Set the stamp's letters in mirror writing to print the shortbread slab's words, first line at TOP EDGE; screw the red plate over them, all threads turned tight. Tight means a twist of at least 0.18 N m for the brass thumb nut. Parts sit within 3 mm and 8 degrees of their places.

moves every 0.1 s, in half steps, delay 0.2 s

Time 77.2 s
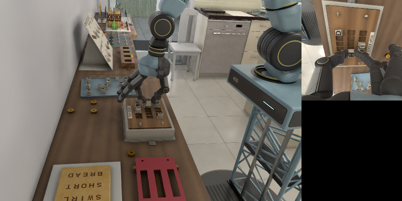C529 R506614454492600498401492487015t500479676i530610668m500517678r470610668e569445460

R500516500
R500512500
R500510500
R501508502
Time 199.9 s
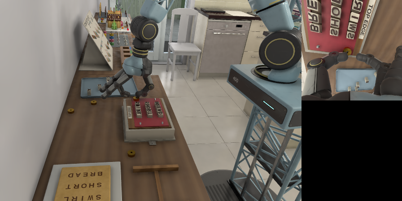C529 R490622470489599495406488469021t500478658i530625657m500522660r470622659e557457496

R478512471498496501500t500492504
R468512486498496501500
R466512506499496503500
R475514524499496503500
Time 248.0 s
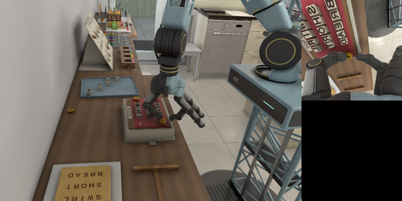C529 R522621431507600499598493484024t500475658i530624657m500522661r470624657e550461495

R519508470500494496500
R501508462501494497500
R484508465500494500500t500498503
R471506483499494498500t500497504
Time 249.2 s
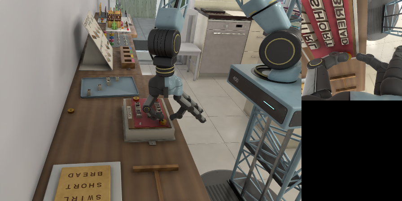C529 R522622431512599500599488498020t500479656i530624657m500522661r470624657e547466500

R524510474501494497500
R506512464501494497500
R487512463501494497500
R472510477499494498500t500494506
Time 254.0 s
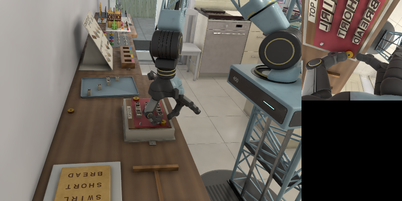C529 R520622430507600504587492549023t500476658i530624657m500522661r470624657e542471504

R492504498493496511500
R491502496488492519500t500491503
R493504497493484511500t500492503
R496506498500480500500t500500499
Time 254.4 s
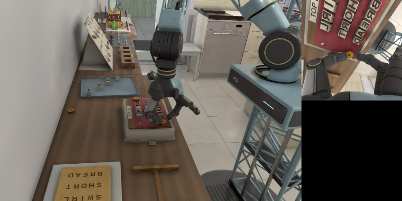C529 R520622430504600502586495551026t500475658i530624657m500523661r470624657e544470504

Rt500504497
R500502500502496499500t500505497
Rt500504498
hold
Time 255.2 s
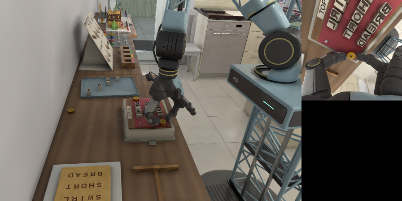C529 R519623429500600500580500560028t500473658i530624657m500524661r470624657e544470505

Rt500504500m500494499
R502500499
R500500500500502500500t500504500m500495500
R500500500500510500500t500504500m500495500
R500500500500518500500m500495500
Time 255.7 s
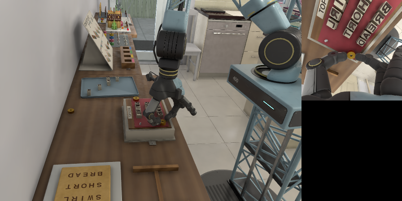C529 R519623429500600500580500560020t500476658i530624657m500519660r470624657e544470504

R500500500500522500500t500503497i500499501m500492496r500498502
R500500500500522500500t500508494i500495504m500484490r500493506
R500500500500522500500t500513492i500491507m500478486
R501500497500522500500i500492507r500492506
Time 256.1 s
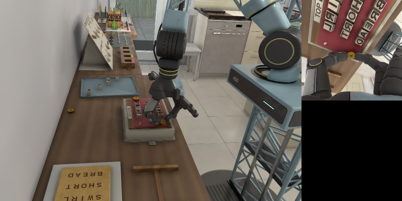C529 R519623429500600500587500549018t500477658i530624658m500518661r470624658e545469503

R499500498500522500500t500515492i500492506m500476486r500492506
R499500498500522500500i500492506r500492506
R499500498500522500500i500492505r500492505
R499500498500522500500i500492505r500492505
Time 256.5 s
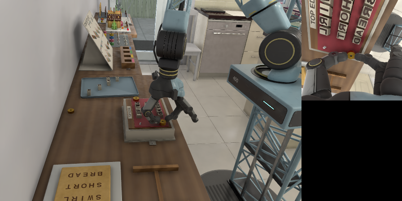C529 R519623429500600500594500535018t500477658i530614666m500518660r470614665e546467500

R499500498500522500500i500492505r500492505
R499500498500524500500i500492505r500492505
R499500498500524500500r500492504
R499500498500522500500
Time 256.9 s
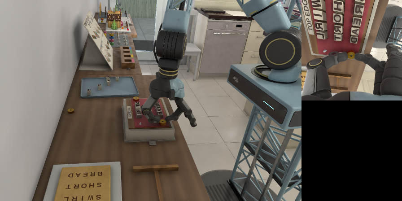C529 R519623429500600500598500520018t500477658i530605672m500518661r470605672e547465498

R499500498500522500500
R499500498500522500500r500496502
R499500498500518500500
R497500499500512500500
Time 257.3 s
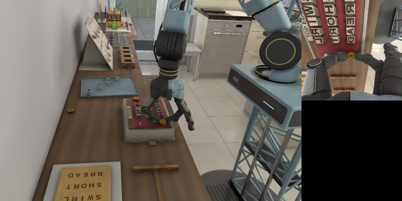C529 R519623429500600500600500505018t500477658i530600675m500518661r470598675e548464495

R498500501500510500500e500500500
R498500501500508500500
R497500499500508500500
R497500499501510502500
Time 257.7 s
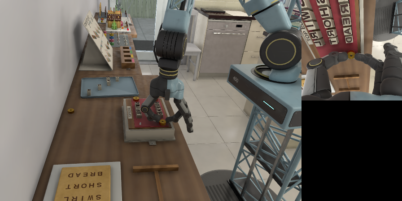C529 R519623429500600500600500496017t500477658i530600675m500518661r470595677e548463494

R497500499501514502500
R497502499500520500500
R497502499500522500500
R497502499500522500500
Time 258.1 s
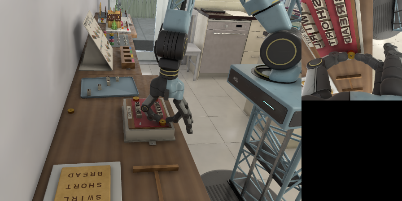C529 R519623429500600501599500489017t500478658i530600675m500518661r470595677e548462493

R497502499500518500500
R497502499500514500500
R497502499500510500500
R497502499500510500500
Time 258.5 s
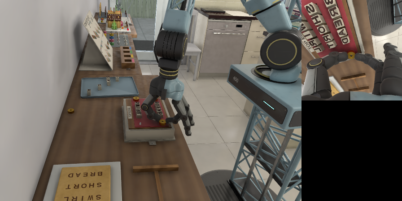C529 R519623429500600500597500476017t500478658i530600675m500518661r470595677e549461491

R497502499500510500500
R497502499500510500500
R497502499500508500500
R497502499500508500500
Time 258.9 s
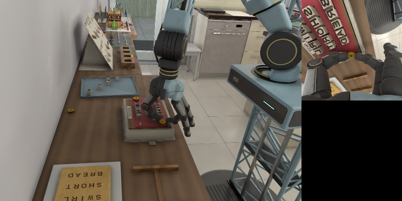C529 R519623429500600500596500470017t500478658i530600675m500518661r470595677e549460490

R497502499500510500500
R500500500500500500500
hold
hold
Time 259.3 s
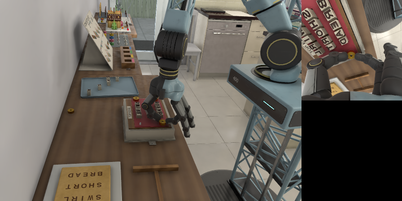C529 R519623429500600500594500466017t500478658i530600675m500518661r470595677e550460489

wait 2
Rt500512493m500479487
Rt500505497m500491495
Rt500499500m500500501
Rm500501500
Rt500499500
Rt500498500m500502500
Rt500497500m500503500
Rt500494500i500506497m500507500r500507497
Rt500496500i500514491r500517491
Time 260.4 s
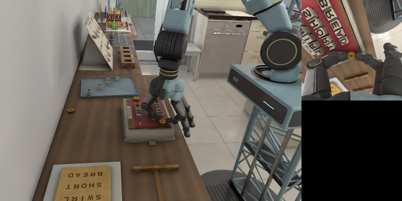C529 R519623429500600500595500468020t500476658i530600675m500519661r470595677e550460489

Ri500517488r500521487
Ri500513490r500519487
Rt500500499i500511491r500512491
Rt500501500i500509493r500510492
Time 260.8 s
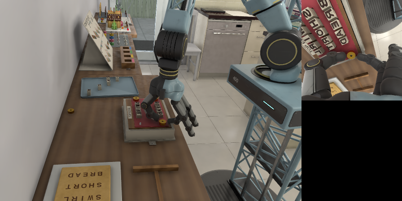C529 R519623429500600500595500468030t500472658i530615665m500525661r470614666e550460489

Rt500501500m500500499
hold
Ri500501499r500502498
hold
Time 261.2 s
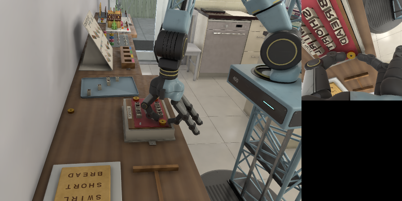C529 R519623429500600500595500468029t500473658i530624658m500525660r470624658e550460489

R500498500
R500496500
R500488500i500502498
R500478500
R500458500
R498440501i500503497
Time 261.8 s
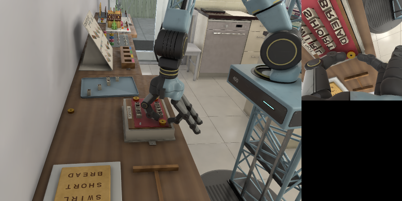C529 R519622429500600500595500468029t500473658i530623659m500525660r470624657e550459489

R483446506499506498500
R462468514497512499500
R428488524495522499500
R404496534493530500500
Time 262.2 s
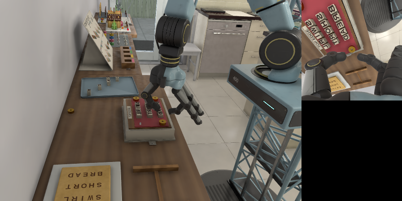C529 R518612429500600500594500467029t500473658i530622659m500525660r470624657e559455492

R386500539491536501500
R379502543492540502500e464540541
R376500542492540502500e465540535
R376500542493540504500e465538528
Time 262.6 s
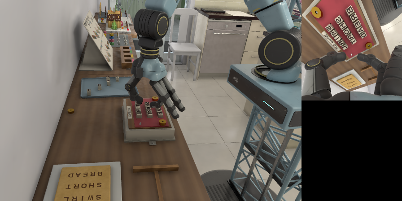C529 R500610436500600495586497449029t500473658i530622659m500525660r470624657e555460499

R376500542491540505500e466536521
R376500542492540507500e465536516
R377510544492540507500
R378522541494538506500
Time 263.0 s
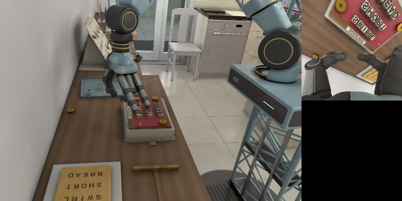C529 R474611444497599490568495427029t500473658i530622659m500525660r470624657e547469506

R378546541495538508500
R377568539493540509500
R389580537493536509500
R405578532496532509500
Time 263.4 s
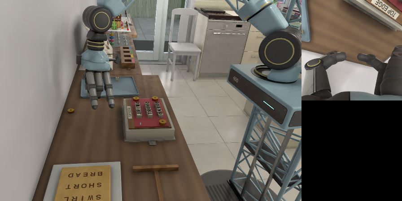C529 R449615453491599487545492411029t500473658i530622659m500525660r470624657e537479508

R435556520500522507500
R464532510500512504500
R486512504500504504500
hold
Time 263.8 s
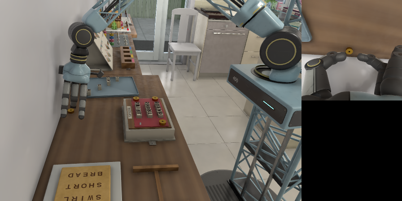C529 R429631460485598486524490403029t500473658i530622659m500525660r470624657e525493507

hold
hold
hold
hold
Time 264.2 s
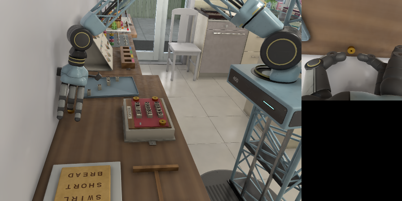C529 R427632461483598487522491403029t500473658i530622659m500525660r470624657e524494506

hold
R502508499
R501518497
R501522497
R501520497
R502514499
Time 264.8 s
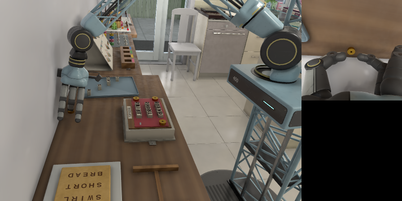C529 R427634461483598487522491403029t500473658i530622659m500525660r470624657e523495506

R500510500
hold
hold
hold
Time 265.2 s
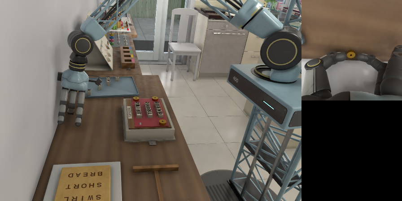C529 R427637460483598487522491403029t500473658i530622659m500525660r470624657e522497506

Rt500503500i500502498m500497500
Rt500505500m500495500
hold
Rt500504500i500503497m500495500
Rt500503500m500495500
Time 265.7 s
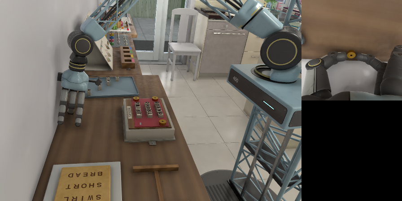C529 R427637460483598487522491403024t500476658i530621660m500522660r470624657e522497506

Rt500503500
Rt500499500m500499500
Rt500501498i500502498m500497498r500498502
Rt500502498i500498502m500494497r500493506
Ri500494505
